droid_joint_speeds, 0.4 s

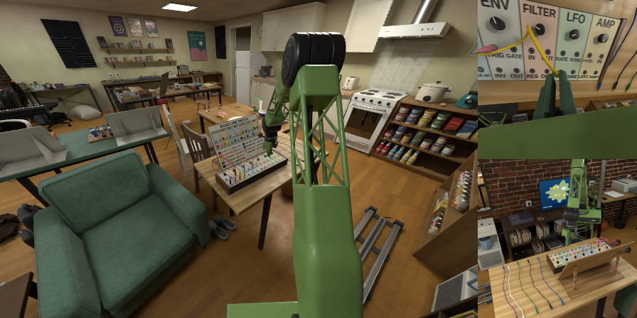R joints 1 36 102 -10 32 -49, 892 -35 916, 19 -9 -98, 81 -56 21, 9. Torso joints 554. Base. Head -2 35. Camera 28 192 1493, 82 -3 -57, -3 -100 0

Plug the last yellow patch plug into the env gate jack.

[0.04, -0.10, 0.25, 1.16, -0.39, -0.67, 1.00, 0.000, 0.000, 0.000, 0.000, 0.00, 0.00]
